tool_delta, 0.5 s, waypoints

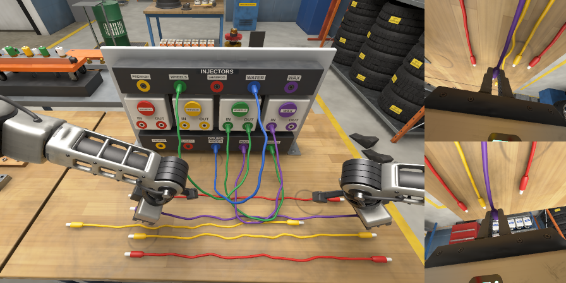R 396 486 208, 53 85 2, -6 1 100, 13. L -187 486 222, -52 85 7, -9 3 -100, 12. Base. Head 0 46. Camera 554, 0 72 70, 100 0 0

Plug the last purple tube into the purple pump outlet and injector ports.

R467491430493503470487 L500506412530509529488 B500500500
